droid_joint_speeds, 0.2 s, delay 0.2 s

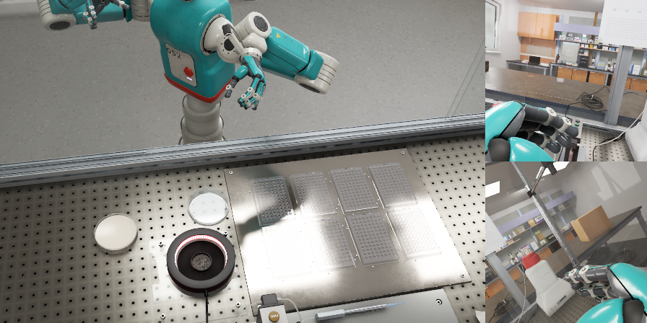R joints 96 37 -32 138 -125 81 -40, 290 -6 369, 25 97 -4, 97 -25 5, 63, tips 10 -8 81, 14 69 82, 3 70 83, -8 70 80, -19 69 68. L joints 43 95 15 128 53 -91 120, 314 327 342, 92 -6 -40, -15 -97 -21, 25, tips 10 -13 82, 14 -47 83, 3 -47 83, -8 -50 80, -20 -58 73. Torso joints 295. Camera 915 719 1024, -54 -33 -77, -57 82 5

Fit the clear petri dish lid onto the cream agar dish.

[-0.02, 0.01, 0.00, 0.02, -0.01, -0.01, 0.01, 0.00, 0.000, 0.000, 0.000, 0.000, 0.000, 0.000, 0.000, 0.000, 0.000, 0.000, 0.000, 0.000, 0.000, 0.000, 0.000, 0.26, 0.03, -0.74, 0.04, 0.19, 0.13, -1.32, 0.61, 0.000, 0.000, 0.000, 0.000, 0.000, 0.000, 0.000, 0.000, 0.000, 0.000, 0.000, 0.000, 0.000, 0.000, 0.000, 0.005]
